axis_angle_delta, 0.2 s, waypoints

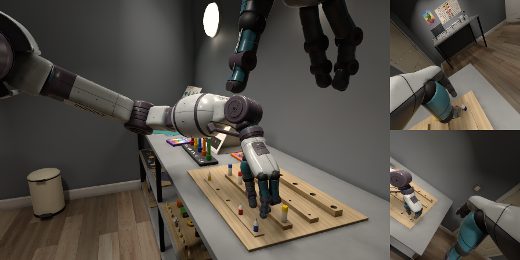R 546 -408 406, 0 0 -100, 100 0 0, 119, tips 21 -14 152, 30 130 154, 6 130 155. L 670 -198 85, 1 -3 -100, 5 100 -3, 14, tips 21 -34 153, 23 -82 155, 9 -55 93. Base. Camera 323 -657 415, 36 90 -23, 93 -37 -2

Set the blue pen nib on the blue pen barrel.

right position: 0.0 0.0 0.0
left position: 0.0 0.0 -2.8; gripper: 1.4; thumb: 0.0 0.0 0.0; index: 0.0 0.1 0.0; middle: 0.0 0.0 -0.1
base: 0.0 0.0 0.0
